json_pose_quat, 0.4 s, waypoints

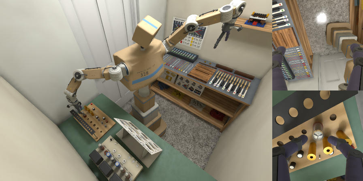R -242 -641 127, 0 0 -100, -95 33 0, 40, tips 0 -28 146, 0 28 147. L 387 436 696, 0 0 -100, 0 -100 0, 126, tips 0 75 146, 0 -74 147. Base. Camera 740 -588 1227, -56 37 -74, 61 79 -7
{"right": {"position": [-0.242, -0.641, 0.127], "rotation": [0.001, 0.580, -0.814, 0.002], "gripper": 0.040, "thumb": [0.000, -0.028, 0.146], "index": [0.000, 0.028, 0.147]}, "left": {"position": [0.387, 0.436, 0.696], "rotation": [0.001, -1.000, 0.001, -0.001], "gripper": 0.126, "thumb": [0.000, 0.075, 0.146], "index": [0.000, -0.074, 0.147]}, "base": [0.000, 0.000, 0.000]}

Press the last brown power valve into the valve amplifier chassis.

{"right": {"position": [-0.242, -0.642, 0.102], "gripper": 0.028, "thumb": [0.000, -0.023, 0.146], "index": [0.000, 0.022, 0.147]}, "left": {"position": [0.387, 0.435, 0.696]}}
